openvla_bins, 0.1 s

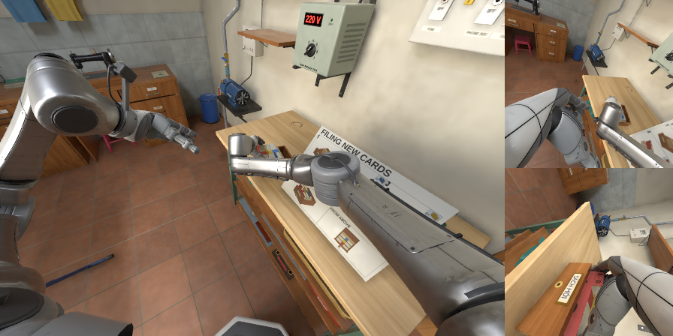R 53 -65 848, 68 38 62, -27 -66 70, 104, tips 7 -21 129, 25 123 129, 6 119 131, -11 115 131. L -154 -70 470, 78 38 50, 38 35 -86, 104, tips 9 10 133, 25 -112 135, 6 -113 135, -11 -113 131. Base. Camera 1395, 0 -72 -69

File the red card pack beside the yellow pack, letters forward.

128 125 125 128 128 128 255 128 127 127 128 129 127 128 130 126 128 129 127 128 128 128 128 128 128 255 128 128 128 128 128 128 128 128 128 128 128 128 128 128 128
